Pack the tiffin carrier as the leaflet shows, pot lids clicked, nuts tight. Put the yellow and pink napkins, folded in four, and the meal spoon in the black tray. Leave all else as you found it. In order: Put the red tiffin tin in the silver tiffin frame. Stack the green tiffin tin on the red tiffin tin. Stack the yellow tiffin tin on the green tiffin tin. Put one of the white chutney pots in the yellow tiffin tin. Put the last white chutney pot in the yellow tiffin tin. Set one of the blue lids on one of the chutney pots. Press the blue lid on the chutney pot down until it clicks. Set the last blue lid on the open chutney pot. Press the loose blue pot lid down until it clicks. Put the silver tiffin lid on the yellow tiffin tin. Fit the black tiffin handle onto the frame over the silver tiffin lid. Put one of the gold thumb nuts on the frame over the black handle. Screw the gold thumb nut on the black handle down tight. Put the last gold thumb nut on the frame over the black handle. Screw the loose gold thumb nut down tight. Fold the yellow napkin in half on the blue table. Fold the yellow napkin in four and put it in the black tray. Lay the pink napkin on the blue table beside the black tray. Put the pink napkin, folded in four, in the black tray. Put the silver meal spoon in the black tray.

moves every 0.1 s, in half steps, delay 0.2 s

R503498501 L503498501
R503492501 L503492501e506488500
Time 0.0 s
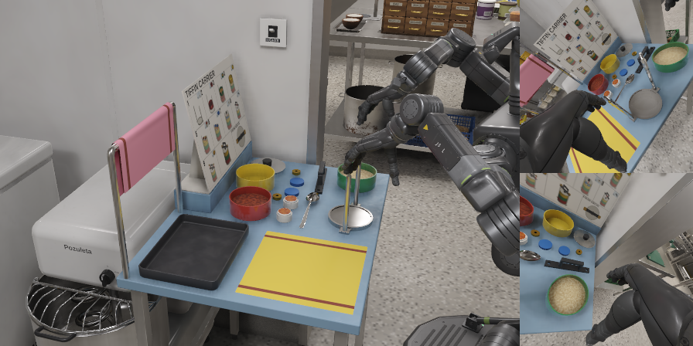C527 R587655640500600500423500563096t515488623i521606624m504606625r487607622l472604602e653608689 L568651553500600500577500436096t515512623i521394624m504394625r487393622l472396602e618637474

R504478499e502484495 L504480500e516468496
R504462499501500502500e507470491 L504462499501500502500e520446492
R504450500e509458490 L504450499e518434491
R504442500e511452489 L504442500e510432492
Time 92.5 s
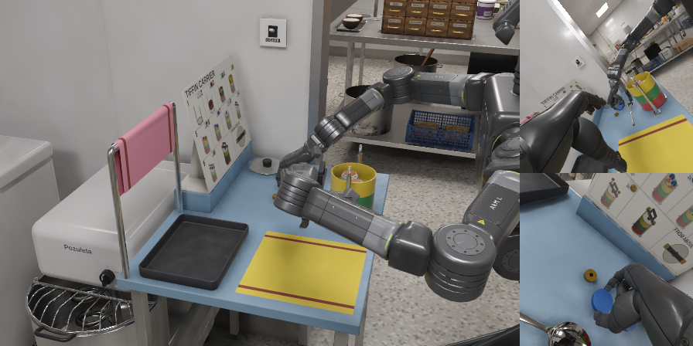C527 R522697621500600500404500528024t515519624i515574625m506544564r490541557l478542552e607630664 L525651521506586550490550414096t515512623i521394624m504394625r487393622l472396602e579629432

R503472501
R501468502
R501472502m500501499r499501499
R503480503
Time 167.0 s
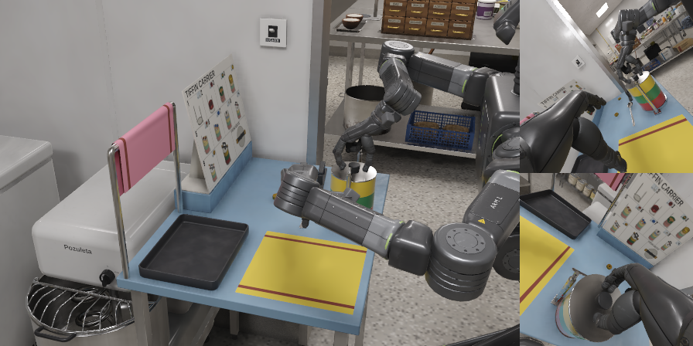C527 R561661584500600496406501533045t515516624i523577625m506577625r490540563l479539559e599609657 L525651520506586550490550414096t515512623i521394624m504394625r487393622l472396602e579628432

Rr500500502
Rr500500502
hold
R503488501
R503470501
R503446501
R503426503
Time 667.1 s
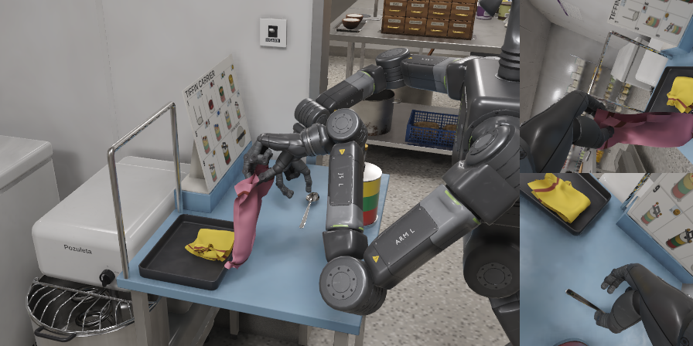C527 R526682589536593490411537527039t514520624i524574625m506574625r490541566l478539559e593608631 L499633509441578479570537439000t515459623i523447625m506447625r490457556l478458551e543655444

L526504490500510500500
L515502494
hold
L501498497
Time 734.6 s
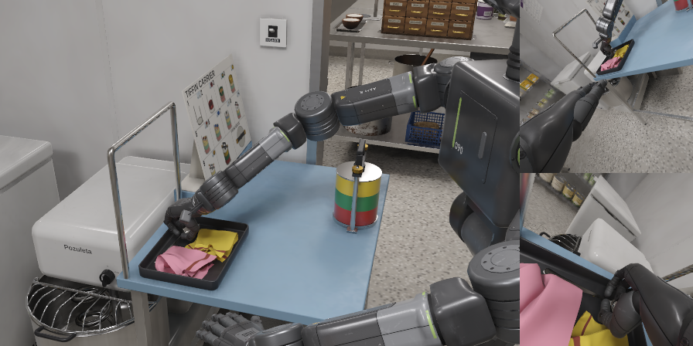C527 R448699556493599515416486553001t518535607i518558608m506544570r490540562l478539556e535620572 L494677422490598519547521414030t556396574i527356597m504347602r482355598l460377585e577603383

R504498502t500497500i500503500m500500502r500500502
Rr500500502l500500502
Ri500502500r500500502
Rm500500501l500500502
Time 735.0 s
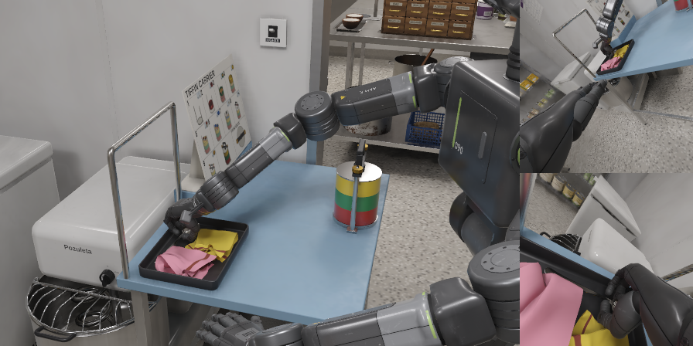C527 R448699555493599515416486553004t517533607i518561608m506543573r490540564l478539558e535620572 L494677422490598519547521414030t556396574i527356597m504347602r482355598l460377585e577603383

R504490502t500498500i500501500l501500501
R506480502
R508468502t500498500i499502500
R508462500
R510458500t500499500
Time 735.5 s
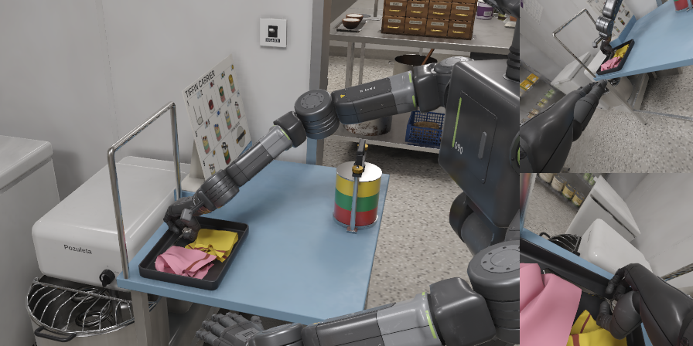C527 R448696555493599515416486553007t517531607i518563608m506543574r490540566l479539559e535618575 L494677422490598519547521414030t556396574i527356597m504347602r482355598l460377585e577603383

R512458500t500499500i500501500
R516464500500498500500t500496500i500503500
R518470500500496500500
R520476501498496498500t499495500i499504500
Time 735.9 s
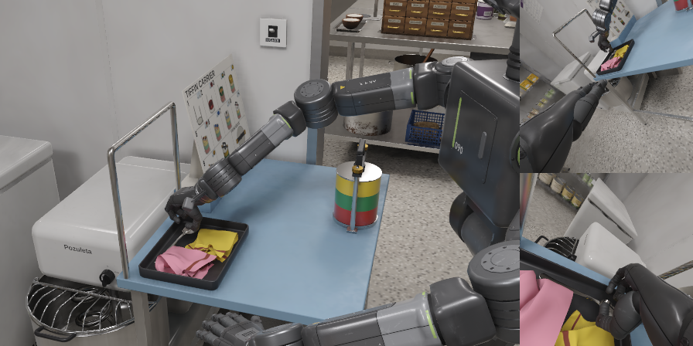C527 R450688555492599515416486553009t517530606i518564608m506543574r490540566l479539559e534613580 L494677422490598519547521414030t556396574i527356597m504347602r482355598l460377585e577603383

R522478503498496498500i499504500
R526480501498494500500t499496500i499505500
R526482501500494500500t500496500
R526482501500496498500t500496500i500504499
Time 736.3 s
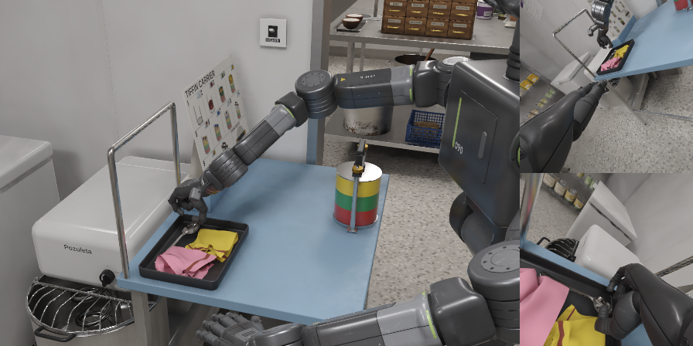C527 R454684555493599514414487550017t517525606i517569608m506543574r490540566l479539559e536609586 L494677422490598519547521414030t556396574i527356597m504347602r482355598l460377585e577603383

R526482501498496498500t500496500i500504499
R528482501498496500500t499496500i499504500
R526482501498494500500t499495500i499504500
R526482501t499495502i499504502
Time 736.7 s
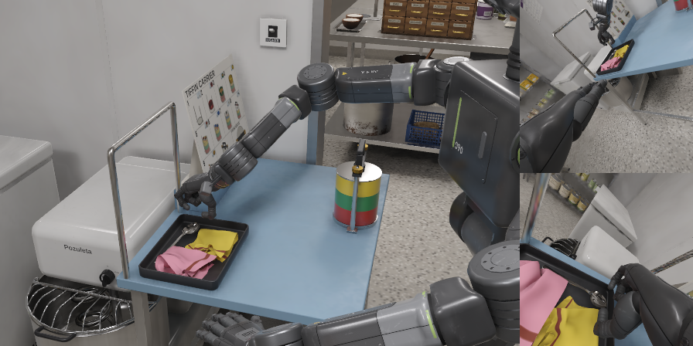C527 R460680555493599513413487547024t517520606i517574607m506543574r490540566l479539559e537607592 L494677422490598519547521414030t556396574i527356597m504347602r482355598l460377585e577603383

R526482503500494498500t499495504i499505504
R526482501500494498500t499496504i499504504
R526482501498494500500t500495506i500504506
R528480499498496500500t500496507i500504507
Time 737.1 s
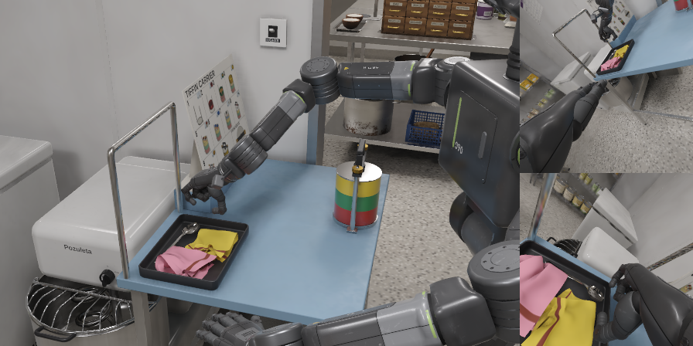C527 R465677555492599512411488543033t515514609i515580611m506543574r490540566l479539559e539604597 L494677422490598519547521414030t556396574i527356597m504347602r482355598l460377585e577603383

R528480501498496498500t500495507i500504507
R526482499498496498500i500503505
R526482501500494500500t500496507i500504506
R526482501500494500500t500497505i500504506
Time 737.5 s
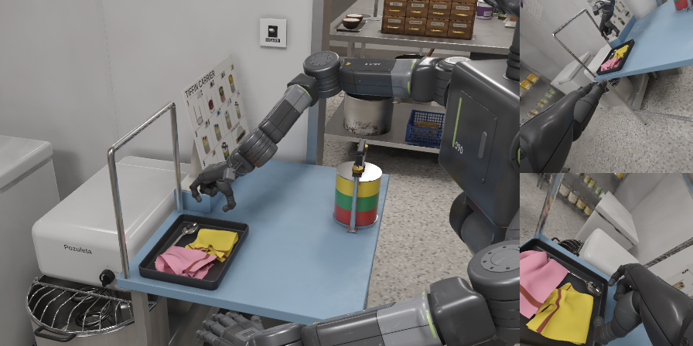C527 R470673554493599511409489541042t515508617i515586619m506543574r490540566l479539559e541602601 L494677422490598519547521414030t556396574i527356597m504347602r482355598l460377585e577603383

R526482501498496498500t500496505i500504504
R528482499498496498500t500497502i500502502
R526482501498494500500t500495501i500504500
R526482501500494500500t501496500
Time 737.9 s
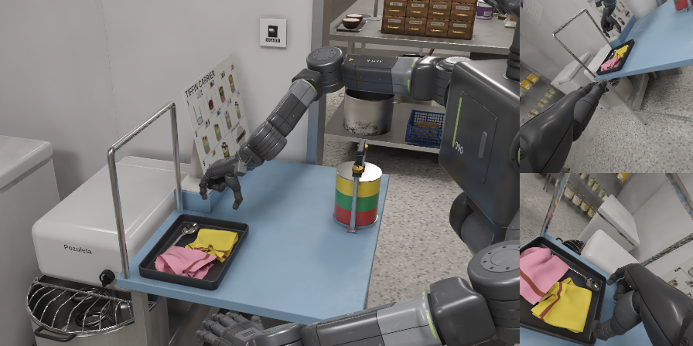C527 R475670554493599510408490537049t515503624i515591625m506543574r490540566l479539559e543600605 L494677422490598519547521414030t556396574i527356597m504347602r482355598l460377585e577603383

R526480501500494500500t500494500i500505500
R526482501t500497500i500503500
R526482501498496498500t499495500i500505500
R526482499498494498500t500496500
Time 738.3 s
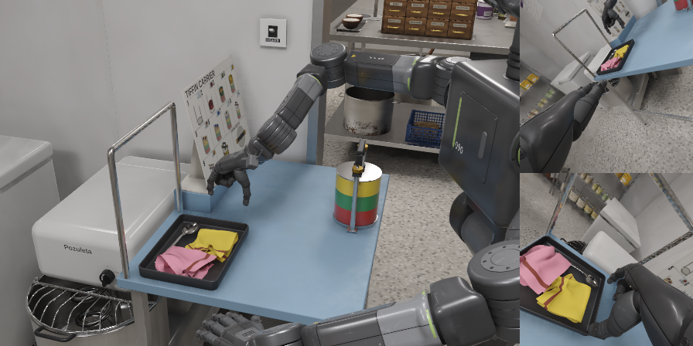C527 R481666554492599509406489534058t515497624i515597625m506543574r490540566l479539559e546598608 L494677422490598519547521414030t556396574i527356597m504347602r482355598l460377585e577603383

R526480499t500495499i500505499
R526482501498496500500t500496499
R524484501498496500500t500496499i500504499
R520488501500496498500
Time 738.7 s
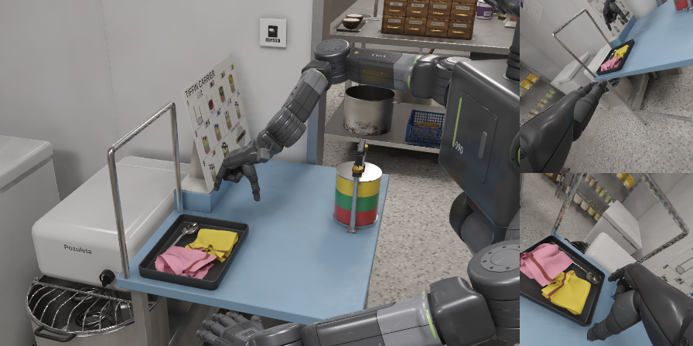C527 R486663554493599508405490531065t515492624i515602625m506543574r490540566l479539559e548597612 L494677422490598519547521414030t556396574i527356597m504347602r482355598l460377585e577603383

R514490500t500498500
R508492500500498500500t500499500
hold
Ri501501500
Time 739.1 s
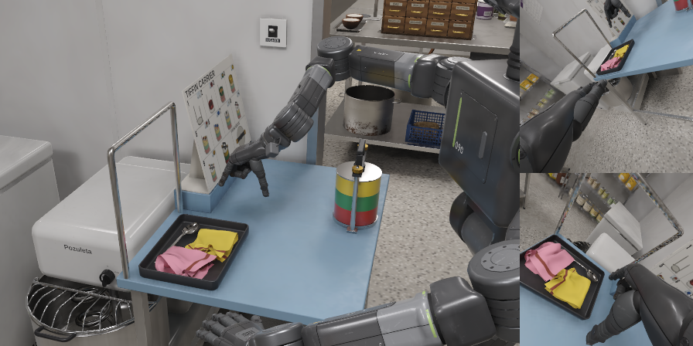C527 R489661554493599508405491529071t515488623i515605624m506543574r490540566l479539559e550596613 L494677422490598519547521414030t556396574i527356597m504347602r482355598l460377585e577603383

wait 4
R502500500
hold
hold
R502498500
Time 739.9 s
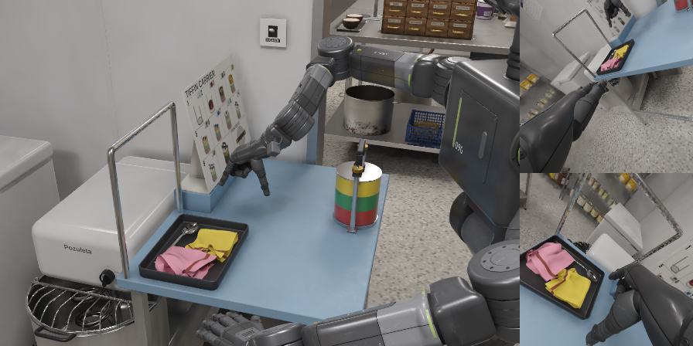C527 R489661554493599508404491528071t515488623i516606624m506543574r490540566l479539559e550596613 L494677422490598519547521414030t556396574i527356597m504347602r482355598l460377585e577603383

hold
hold
hold
hold
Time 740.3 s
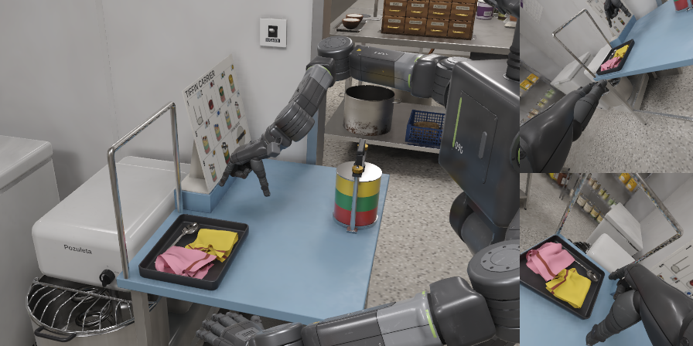C527 R489661554493599508404491528071t515488623i516606624m506543574r490540566l479539559e550596613 L494677422490598519547521414030t556396574i527356597m504347602r482355598l460377585e577603383

hold
hold
hold
hold
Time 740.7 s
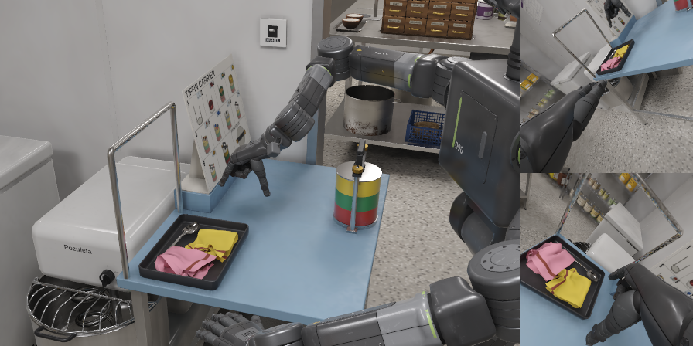C527 R489661554493599508404491528071t515488623i516606624m506543574r490540566l479539559e550596613 L494677422490598519547521414030t556396574i527356597m504347602r482355598l460377585e577603383

done
